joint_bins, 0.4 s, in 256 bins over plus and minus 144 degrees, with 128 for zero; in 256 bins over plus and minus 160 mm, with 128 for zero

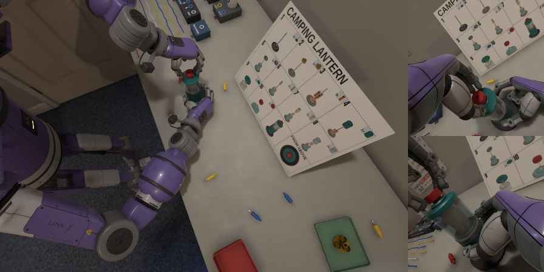R joints 49 37 -52 91 99 -14 21, 521 -6 53, -1 94 -33, 100 1 0, 49, tips 16 13 124, 24 78 125, 6 78 125, -10 43 56. L joints 124 21 -110 106 58 -72 95, 521 0 159, 0 1 -100, -100 -1 0, 31, tips 15 -24 124, 24 -70 126, 7 -69 126, -10 -40 66. Torso joints 467. Base. Camera 457 -393 681, 5 32 -94, 93 -37 -8

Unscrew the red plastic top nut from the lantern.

128 128 128 128 128 128 128 92 128 128 128 128 128 128 128 128 128 128 128 128 129 135 126 125 143 152 82 81 128 128 128 128 128 128 128 128 128 128 128 128 128 128 128 128
